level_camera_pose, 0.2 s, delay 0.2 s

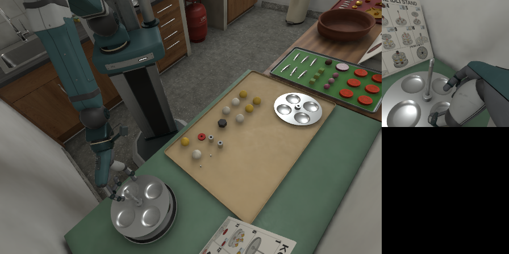R -277 560 213, 43 88 -19, -40 0 -91, 32, tips 15 14 124, 15 79 125, 7 43 74. Camera 705, -11 79 60, 99 14 0
R431640303543588481460500409032t500500500i500500500m500500500

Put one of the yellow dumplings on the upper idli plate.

R448642318542590489476499403032m500500499
